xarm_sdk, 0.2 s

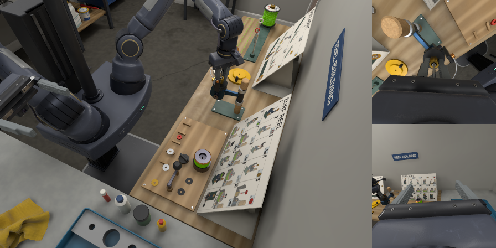R 215 -309 413, 99 13 -7, 13 -99 -2, 110. L 463 246 160, 0 0 -100, -71 -71 0, 23. Base. Camera 624 -494 802, -24 57 -79, 91 41 2
right.set_servo_cartesian([215.1, -309.2, 413.3, -163.5, -85.8, -9.1])
right.set_gripper_position(850)
left.set_servo_cartesian([463.2, 246.3, 160.0, 180.0, 0.0, -45.1])
left.set_gripper_position(181)
base.move(0.0, 0.0, 0.0)

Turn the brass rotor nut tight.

right.set_servo_cartesian([215.1, -309.1, 413.3, -163.3, -85.8, -9.3])
left.set_servo_cartesian([462.9, 245.8, 159.5, 179.9, 0.0, -60.6])
left.set_gripper_position(105)
base.move(0.1, -0.1, 0.0)
